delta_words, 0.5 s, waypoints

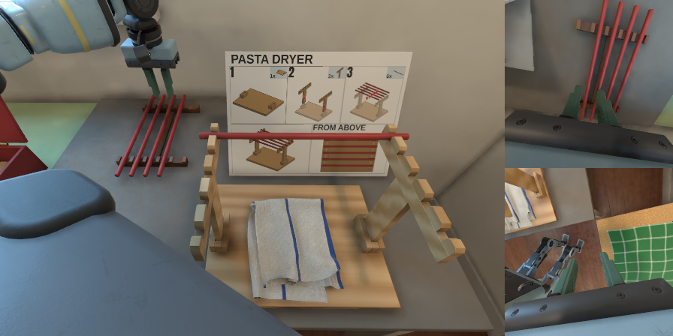R 448 229 -16, -18 98 10, 98 18 0, 40. L -231 351 554, -1 100 0, -100 -1 4, 26. Base. Head 31 50. Camera 512, 0 77 64, 100 0 0

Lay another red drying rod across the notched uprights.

R right 0 L left 9 down 3 away 7 ccw 2 B500500500
